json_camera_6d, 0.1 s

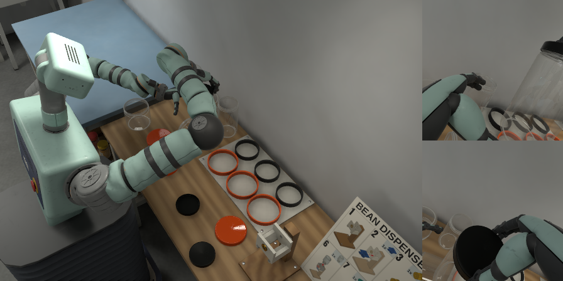R -32 -163 1317, -5 60 80, 95 -23 22, 76, tips 12 -3 105, 18 87 105, 4 84 106. L -71 -121 1448, 59 75 -31, -79 44 -42, 81, tips 12 28 93, 18 -106 92, 3 -107 94. Base. Camera 1173, 0 -67 -74
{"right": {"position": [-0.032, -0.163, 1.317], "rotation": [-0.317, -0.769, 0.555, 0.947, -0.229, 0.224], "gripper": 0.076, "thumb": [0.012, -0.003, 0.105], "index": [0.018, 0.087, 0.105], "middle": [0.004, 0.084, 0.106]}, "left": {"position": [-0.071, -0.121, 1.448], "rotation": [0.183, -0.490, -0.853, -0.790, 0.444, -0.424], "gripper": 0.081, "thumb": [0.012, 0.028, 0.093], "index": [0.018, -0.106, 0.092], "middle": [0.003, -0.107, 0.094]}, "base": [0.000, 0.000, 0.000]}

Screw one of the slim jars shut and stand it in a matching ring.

{"right": {"position": [0.015, -0.131, 1.300], "rotation": [-0.199, -0.794, 0.575, 0.979, -0.136, 0.152], "gripper": 0.061, "thumb": [0.015, 0.043, 0.101], "index": [0.016, 0.053, 0.107], "middle": [0.004, 0.070, 0.106]}, "left": {"position": [-0.065, -0.112, 1.453], "rotation": [0.314, -0.308, -0.898, -0.782, 0.452, -0.429], "gripper": 0.081, "thumb": [0.012, 0.028, 0.092], "index": [0.018, -0.106, 0.093], "middle": [0.003, -0.107, 0.094]}, "base": [0.000, 0.000, 0.000]}
